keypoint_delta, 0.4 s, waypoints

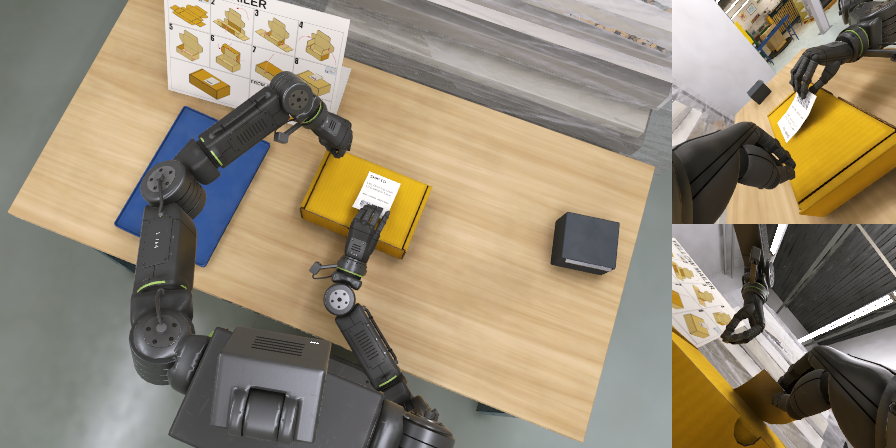R 85 1245 391, 39 43 81, 7 -89 44, 0, tips 13 35 103, 17 43 105, 4 42 105, -9 50 101, -28 56 95. L 9 1229 522, 0 100 0, -93 0 36, 0, tips 13 -38 104, 18 -46 105, 3 -41 105, -11 -42 102, -23 -43 92. Base. Camera 2165, 1 96 28, 100 -1 0

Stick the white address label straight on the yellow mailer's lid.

R498510497500501498501501498t501513495i499491496m499496498r500500500l500500500 L500500500499500501499500501t500498499i499503499m500501499r500499500l500499500 B500500500
